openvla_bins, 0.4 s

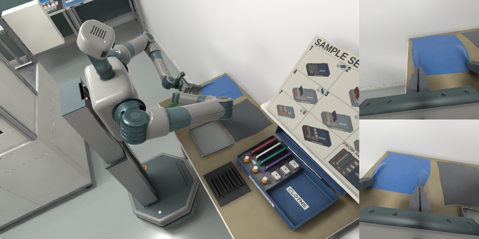R 203 -112 1425, 82 5 57, 40 66 -63, 2. L 140 -227 1532, 82 4 57, 41 66 -63, 2. Base. Camera 1078, -18 -62 -77

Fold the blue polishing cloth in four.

117 111 112 122 117 138 2 116 112 112 122 116 140 4 128 128 128
